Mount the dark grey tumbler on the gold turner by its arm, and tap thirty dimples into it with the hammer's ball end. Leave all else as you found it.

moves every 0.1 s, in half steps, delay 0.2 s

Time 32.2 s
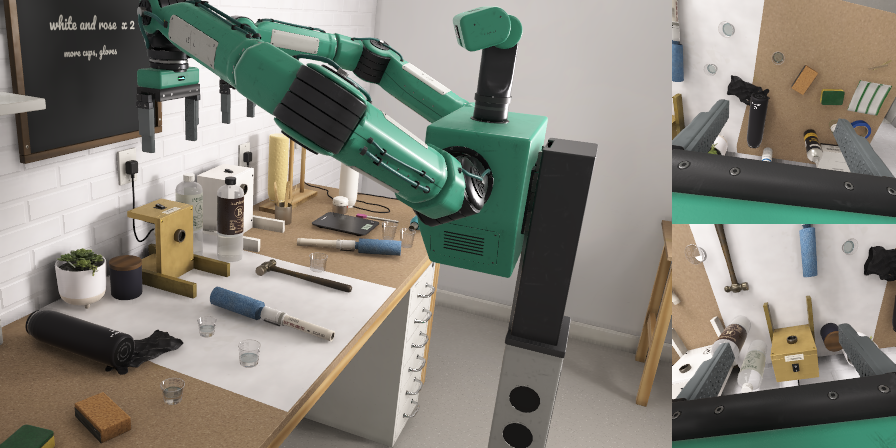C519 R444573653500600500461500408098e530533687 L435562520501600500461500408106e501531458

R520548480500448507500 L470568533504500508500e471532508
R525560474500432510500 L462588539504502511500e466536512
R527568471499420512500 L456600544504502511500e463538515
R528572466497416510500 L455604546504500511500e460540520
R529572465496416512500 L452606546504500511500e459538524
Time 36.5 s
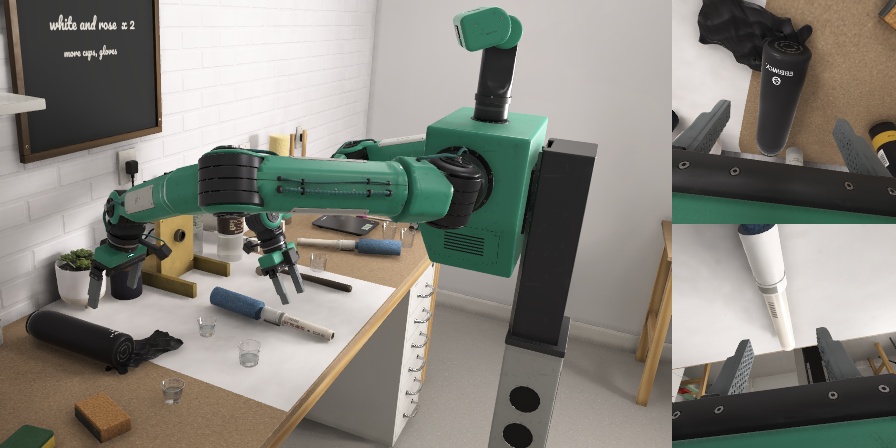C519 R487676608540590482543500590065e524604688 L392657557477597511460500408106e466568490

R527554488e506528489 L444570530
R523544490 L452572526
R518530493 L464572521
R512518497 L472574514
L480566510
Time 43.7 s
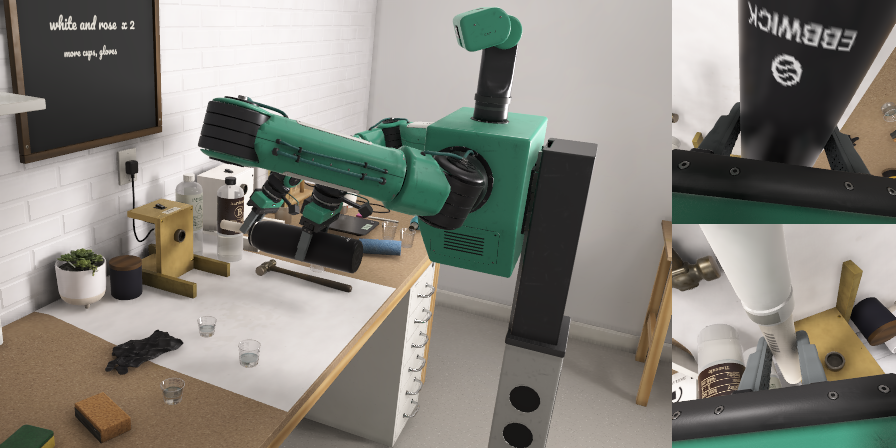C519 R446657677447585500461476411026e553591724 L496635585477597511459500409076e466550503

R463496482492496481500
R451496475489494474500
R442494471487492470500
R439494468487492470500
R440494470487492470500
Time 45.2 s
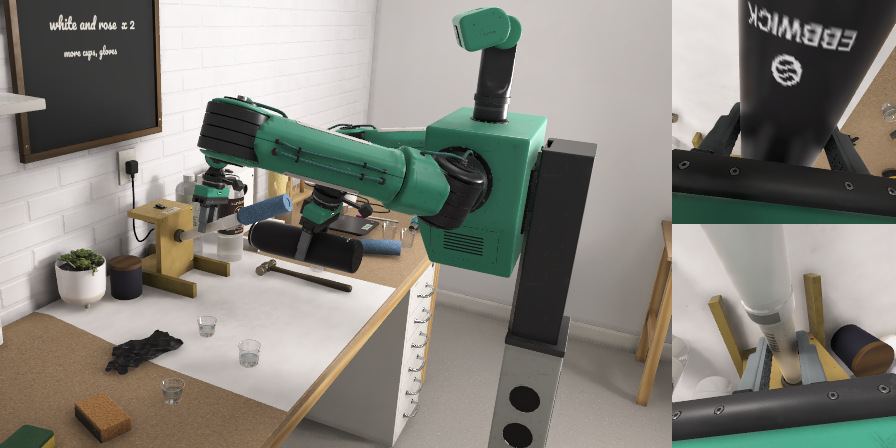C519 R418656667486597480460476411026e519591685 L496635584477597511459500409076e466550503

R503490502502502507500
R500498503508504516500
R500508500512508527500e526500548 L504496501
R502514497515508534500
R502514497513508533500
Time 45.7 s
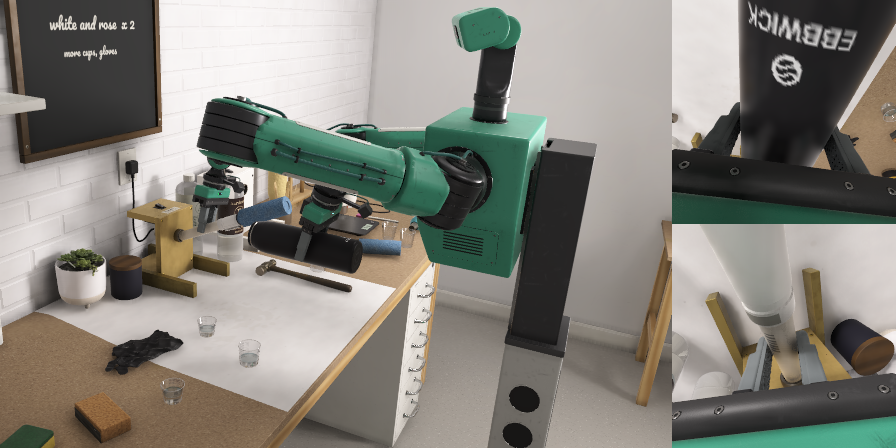C519 R418657667480597484459477412026e521591688 L496635584477597511459500409076e466550503

R500516497511508531500
R498516496513508530500
R497514498512506527500
R498512499510504520500
R500506500504502511500
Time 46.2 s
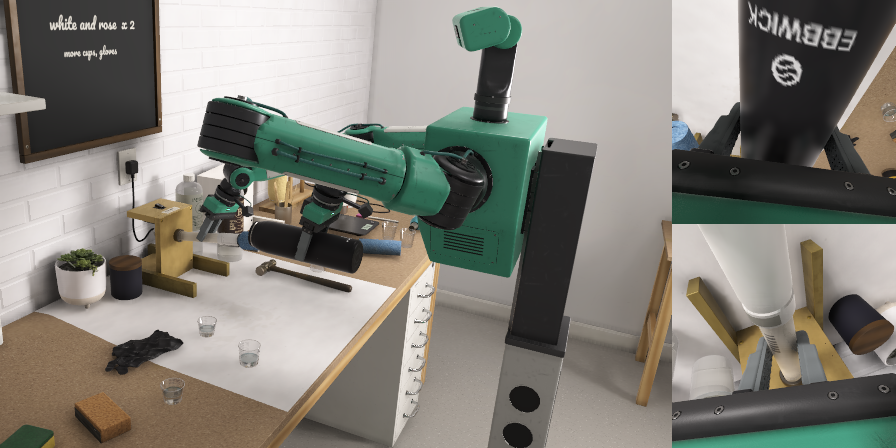C519 R417662666453588498459476412026e528592699 L496635584477597511459500409076e466550503

hold
hold
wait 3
R506498499
hold
hold
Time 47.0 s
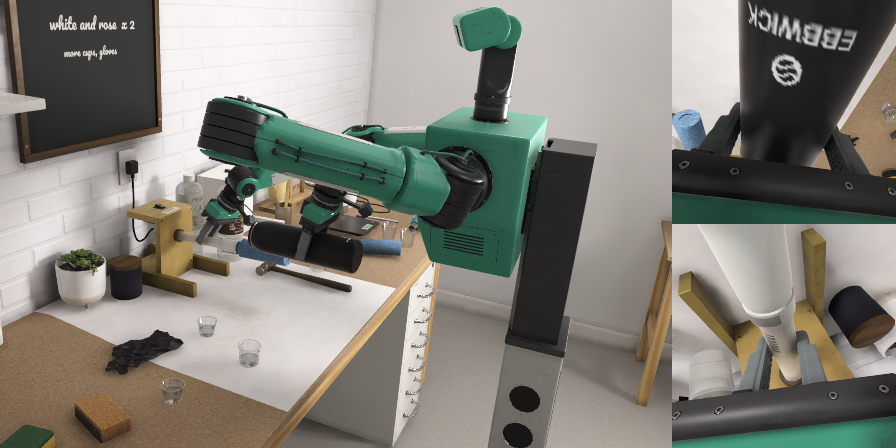C519 R416664666447585501460476412026e529594701 L496635584477597511459500409076e466550503

hold
R499496502
R495496504
R488496506
R486498509
R483498509
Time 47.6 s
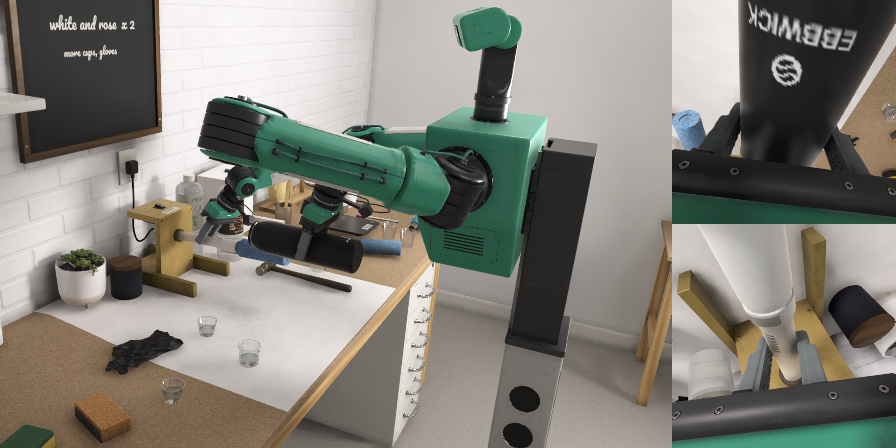C519 R416663667447585501460476412026e529594700 L496635584477597511459500409076e466550503

R486498512
R486498512
hold
hold
hold
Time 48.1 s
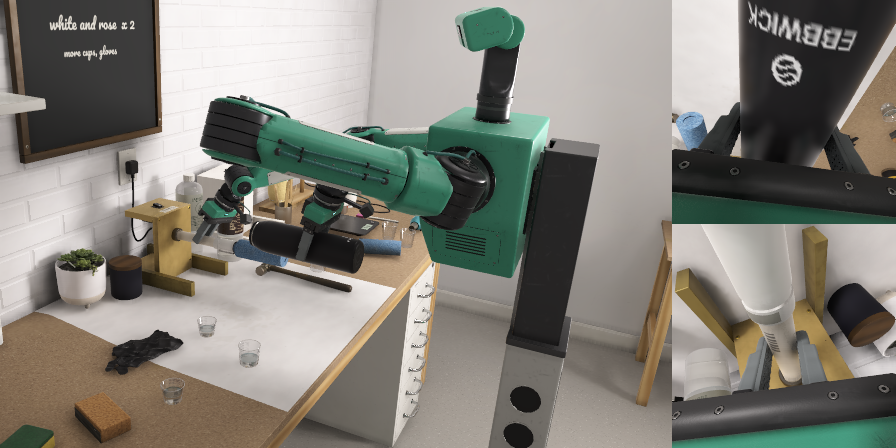C519 R414663667448585500460476412026e528595698 L496635584476597511459500409076e466550503

R500498507e500494500
R508500503e505492506
R514498501
R517492498
R515492497
R512492497
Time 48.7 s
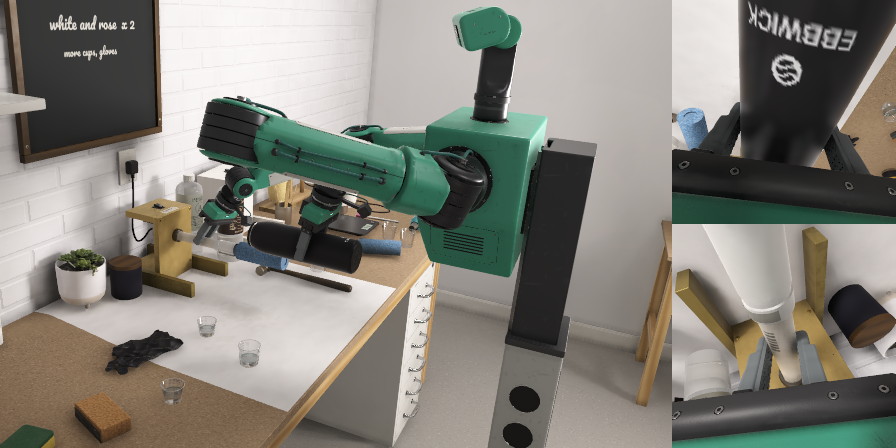C519 R415664667447585500461476411026e528593700 L495635584477597511459500409076e466550503

hold
hold
L509502512497500498500
L518510526496500495500
L531520549494500488500
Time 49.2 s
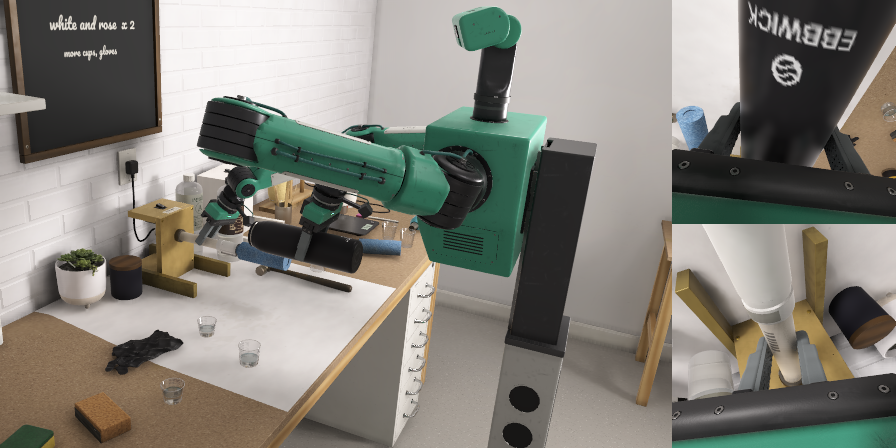C519 R416664666447585500460476412026e529593701 L496635584477597511459500409076e466550503

L540528566493500482500
L546534578492500481500e484526606
L548536579492500481500e492530610
L549534580493502480500e496538600
L549534580491502478500e500546596
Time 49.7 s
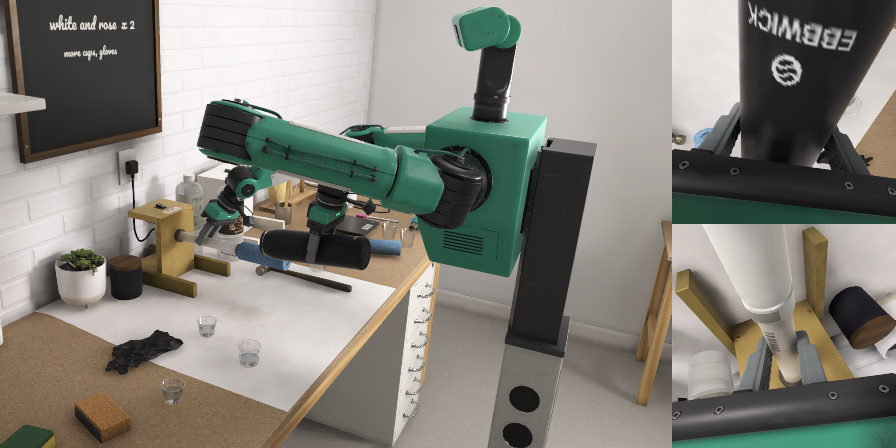C519 R416664666447585501460476412026e529593701 L503641597488599505459500409076e462554522

L546534578491500478500e505550589
L542530570493500482500e507548576
L534522554495500486500e508538556
L522514534497500490500
L501504518
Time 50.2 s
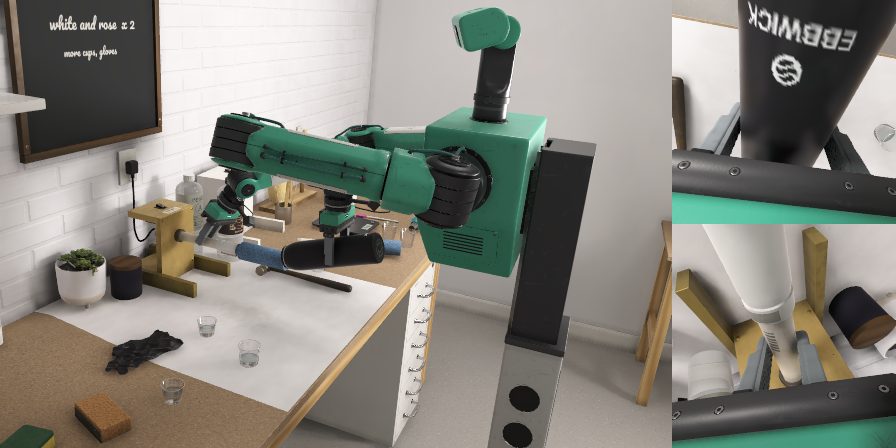C519 R416664667447585500460476412026e529593701 L515651618507600496459499409076e462565547

L486498512
L482496507
L488498503
L494500501
L499506502
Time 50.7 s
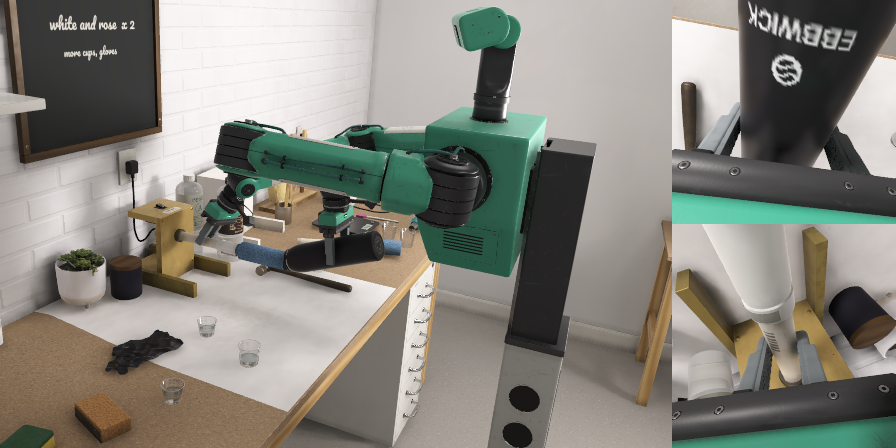C519 R416664667447585500460476412026e529593701 L514654624511599495459500409076e463568552

L502510501500500503500
L503516500501500506500
L502522497506500512500
L502528497510500520500
L501528498510500523500
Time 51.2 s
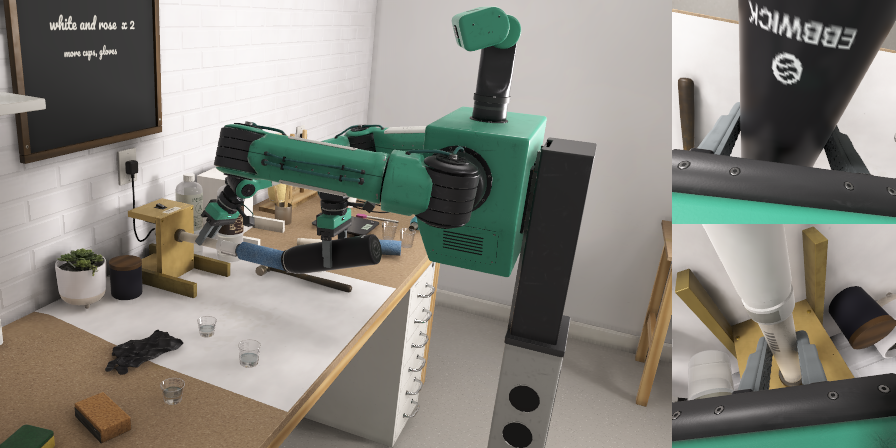C519 R416664667447585500460476412026e529593701 L513656625509600496459500409076e463569553

L497526500510500523500e507496523
L496524502510500520500
L493520502510500520500
L492518501507500518500
L490514503506500515500
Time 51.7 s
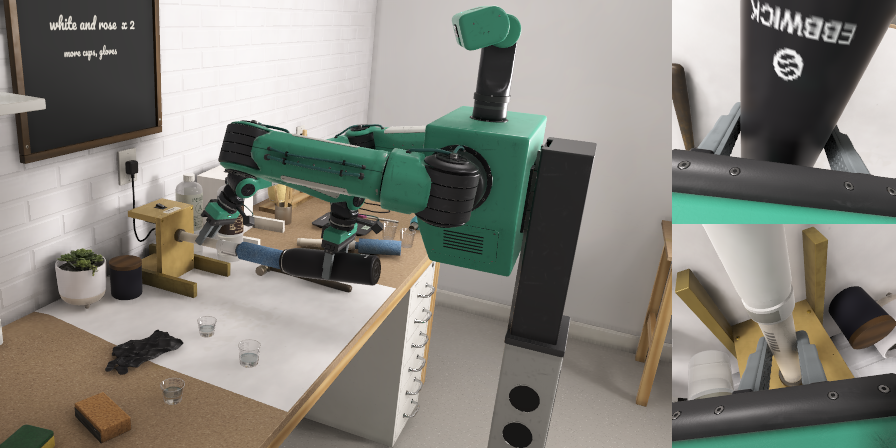C519 R416664667447585500460476412026e529593700 L512664625490599505459500409076e465569558

L489508504506500512500
L489504504504500511500
hold
hold
L503494500502500501500
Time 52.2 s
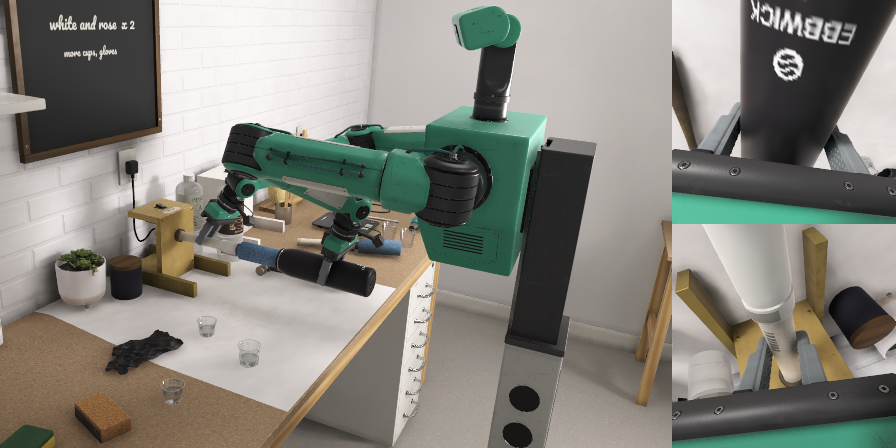C519 R416664667448585500460476412026e529593700 L509669627478597510459500409076e466571561

hold
L501496498
L493494502
L482494507500500500500
L463494515500500497500e497492488
L450494522498500496500e497492488
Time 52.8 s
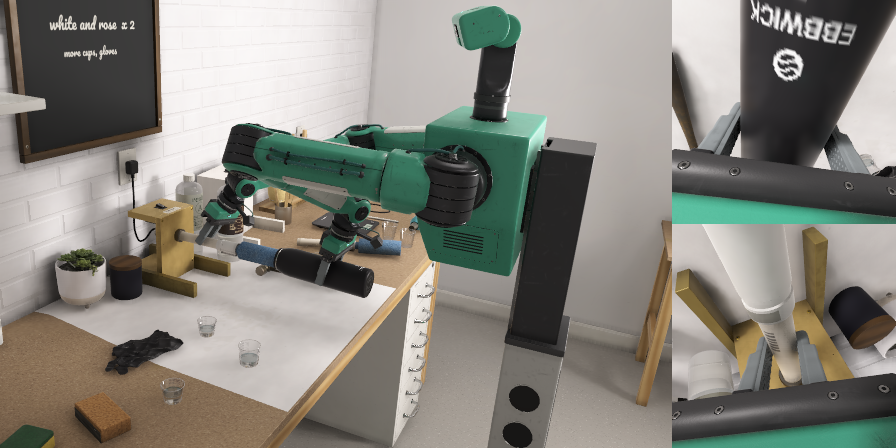C519 R416664667448585500460476412026e529593700 L507669627477597510459500409076e465571561

L442494526e497498488
L437494527e497498490
L434494527
L437494527
L446496524
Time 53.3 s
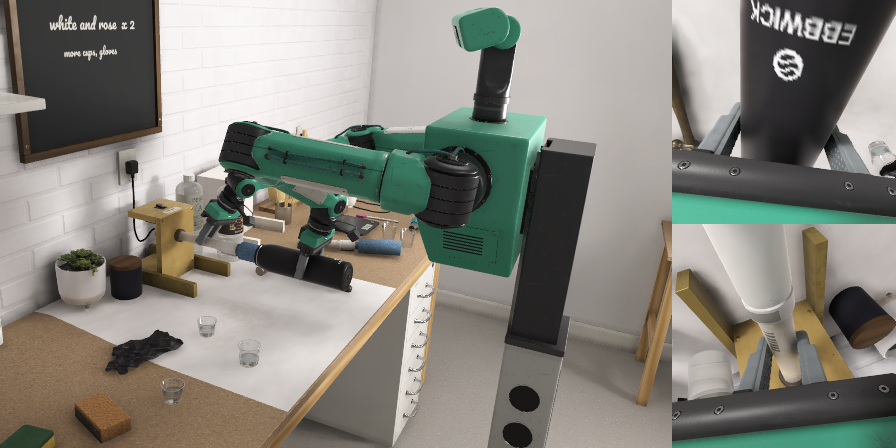C519 R416664667447585500460476412026e529593701 L493669634480597509459500409076e465570558

L455494519
L467494513
L477494510e502500507
L483496509
L481494508
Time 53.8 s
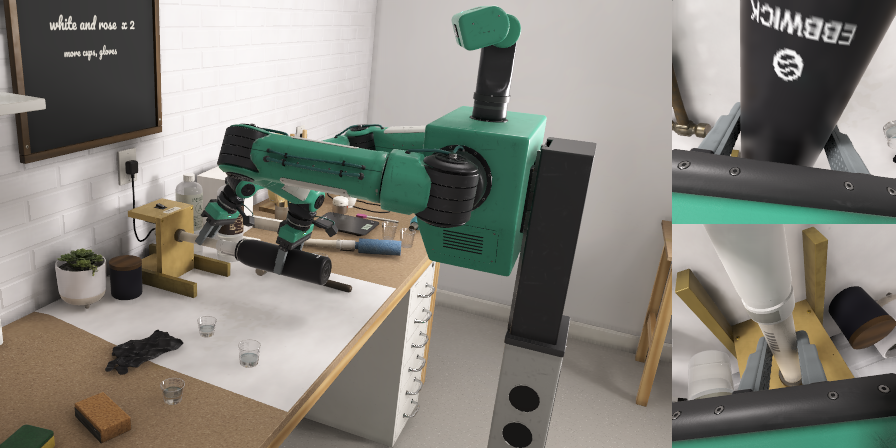C519 R416664667447585500460476412026e529593701 L480669639480598509458500409076e464571557

L480494507
L478494506
hold
hold
hold
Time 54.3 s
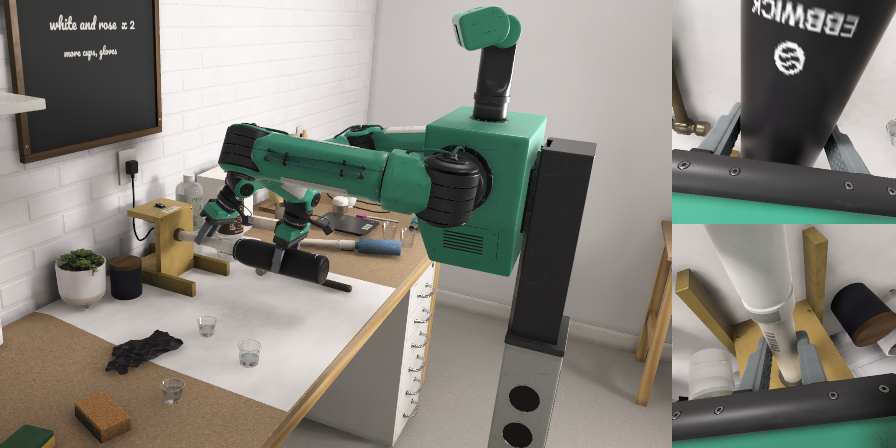C519 R415664668447585501459476412026e529593700 L478669641481598508459500409076e464570557

L494494498
L504494495
L512496491
L519496492
L516496492
L512496494
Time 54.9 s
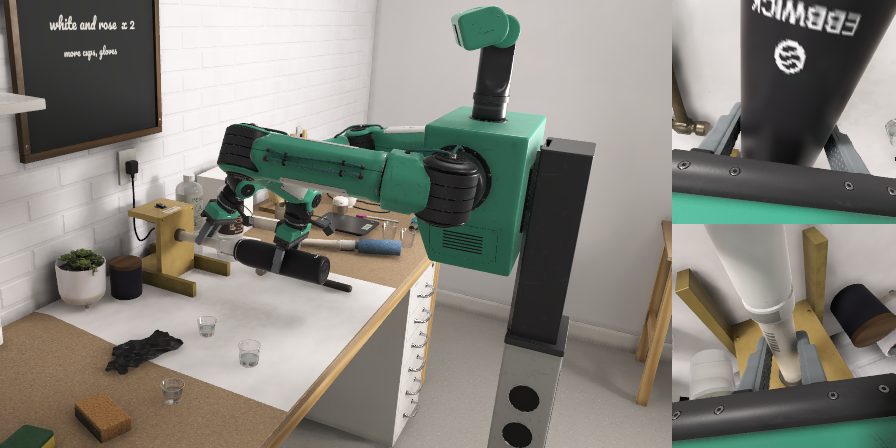C519 R416664667447585501459476412026e529593701 L479669640480598509459500409076e464570557

hold
hold
R501492498500500500540 L511498496500500500520
R501492498500500500540
R501492498500498500540
R504500498500498500521
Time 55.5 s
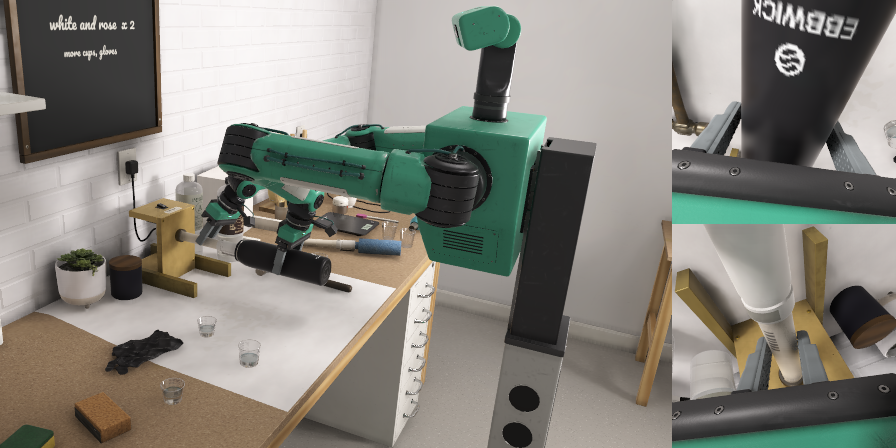C519 R416664667447585501459476412038e529593701 L480669639480597509459500409095e464570557

hold
hold
L501498498
hold
R507492498
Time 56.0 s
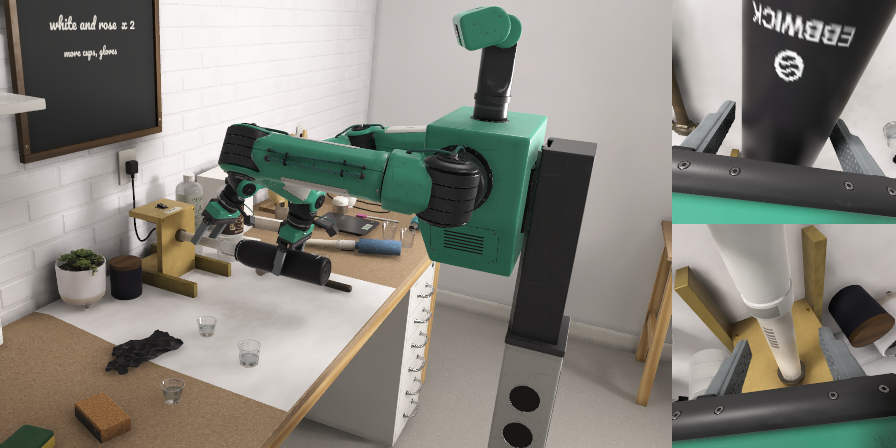C519 R416663667447585501460476412070e529593701 L481669639480597509459500409096e464570557

R511484498
R518470499 L501494498
R528454499 L501484498
R542442504498500499500 L504466498
R557434518500500497500e535460547 L504448498e500466493
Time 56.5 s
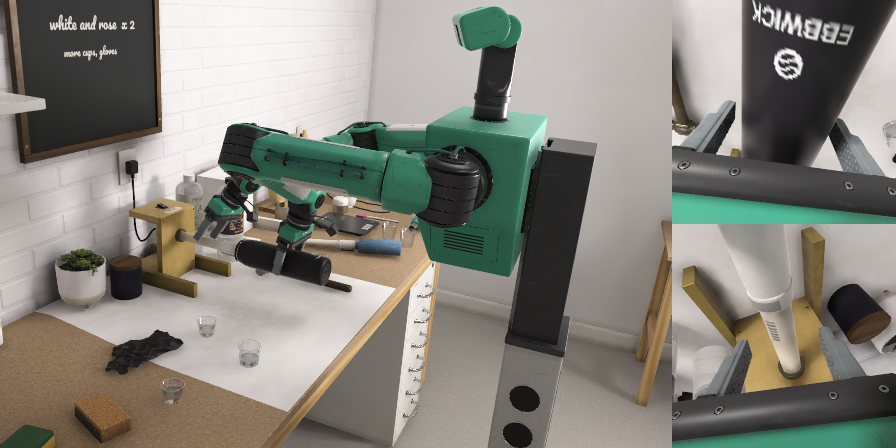C519 R419660667447585501460476412070e531591703 L481668639480597509459500409096e464570557

R568438537500500493500e544458551 L500432500e501456488
R578448557499498484500e550462553 L494422501e501456486
R585464570499498474500e550470546 L481420505e502458484
R588480572499496464500e539474535 L459428511
R588502560501494456500 L434442520502498501500
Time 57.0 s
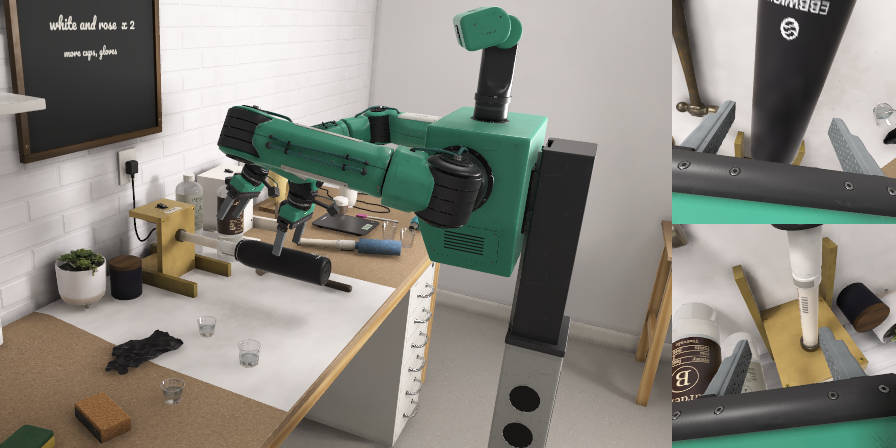C519 R435645676453588500459478411070e541581716 L480653640479597509459500409096e464561554

R588526542500494450500 L409452526506498502500
R586550526501494453500 L393462534514500505500
R585570520502496461500 L384468537523500510500e494512485
R577578521501498473500 L385482538531498516500e492520484
R565572524501498483500 L387496539537498518500e490532480
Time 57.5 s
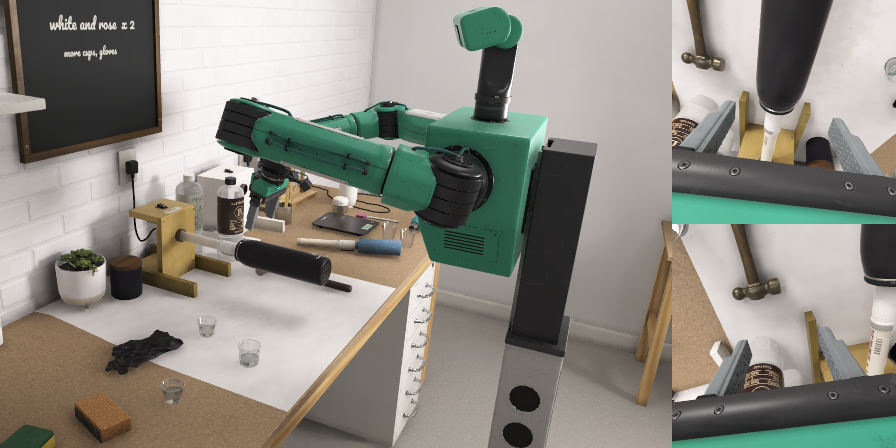C519 R457651689489599500458495409070e549578722 L458640647477596515459505409096e464557550

R546558522 L394512537533500515500
R526546512501500496500 L403522532526500512500
R509526504 L426524521517500508500
R503510500 L450518512
L475508506
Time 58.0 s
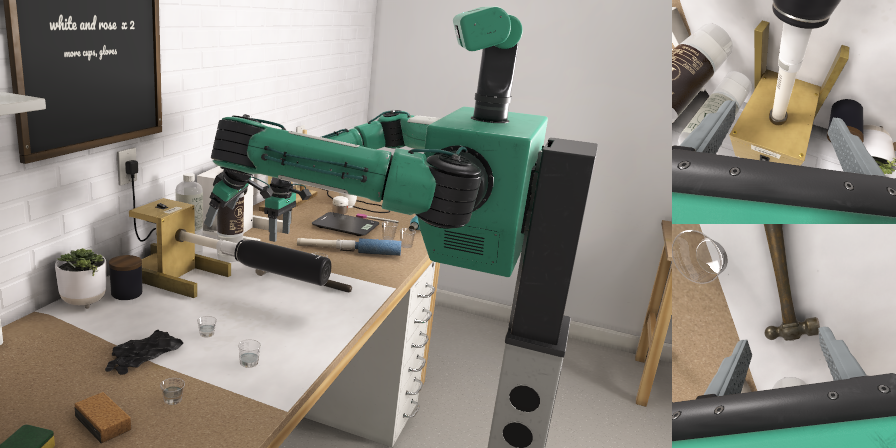C519 R469667694500600500459500409070e553585725 L430642657466586538459523412096e462565547

L493502502
hold
hold
hold
hold
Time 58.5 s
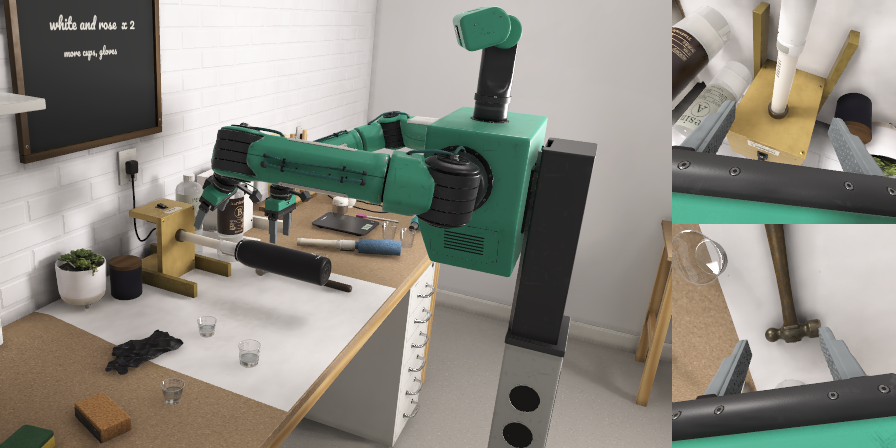C519 R469668694500600500459500409070e553586725 L425644658465585540459524412096e462570548

hold
R501498496 L502498497
hold
R500498497 L501498496
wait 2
R498510496500500500485 L503510502500500500464e503506512
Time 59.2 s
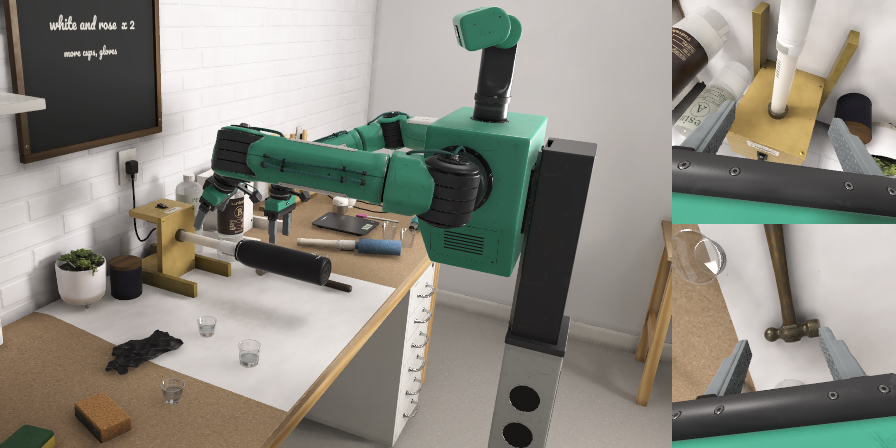C519 R469668694500600500459500409070e553586725 L425644658465585540459524412096e462570548

R495526496 L502526507e505512524
R494550498 L498546516e507532530
R493568500 L492560524500498500500e508550542
R496576499e480540477 L484570528e512560550
R498574499e481538478 L478564529e520558553
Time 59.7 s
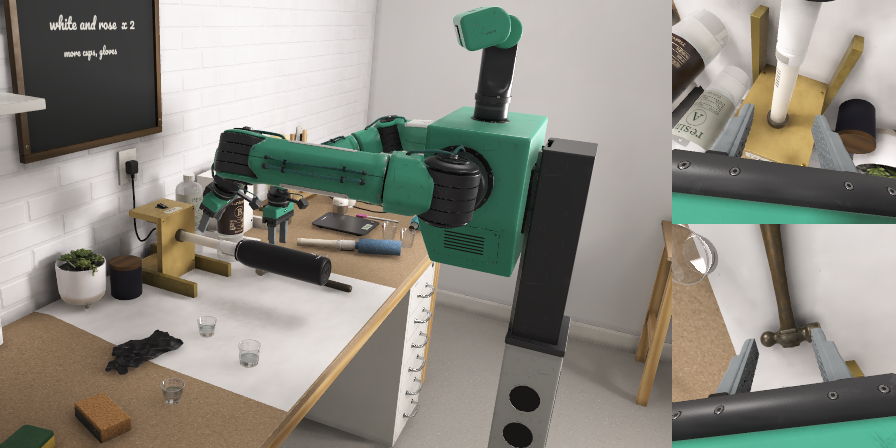C519 R468676694500600500459500409055e551589723 L425651661465585540459524412060e462572551

R501564498e487534480 L479554524
R502554497e489536482 L485544519
R502534497e491524486 L489528512
R501518498e493514490 L494514505
hold
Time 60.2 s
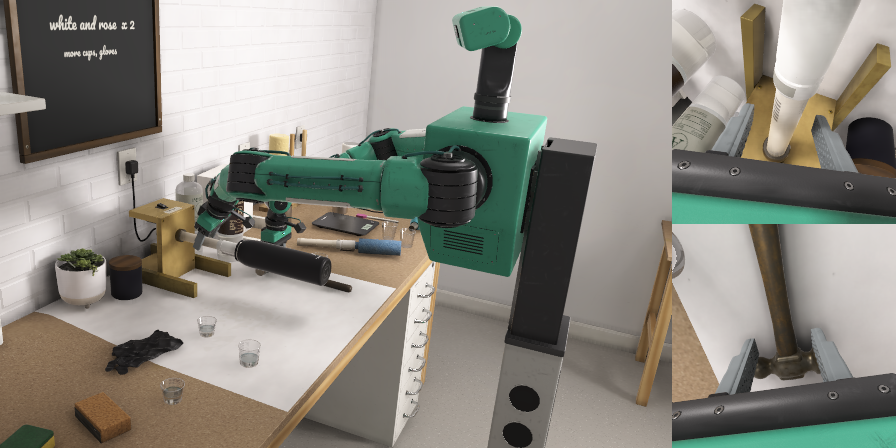C519 R467693694500600500459500409055e548598719 L420667668465585539459524412060e466584562

hold
hold
hold
R501498498500500500460 L502498497502500501460
R501498498500500500460 L502498497502500501460
R502498497500500500460 L502498497500500500460
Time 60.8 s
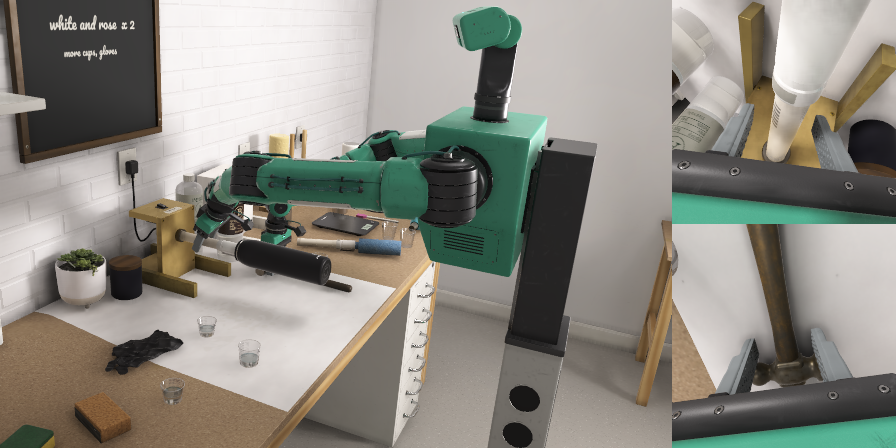C519 R467695694500600500459500409055e548600718 L419668669465585539459524412060e467586564

R501498496500500500469 L502496497500500500473
hold
hold
hold
hold
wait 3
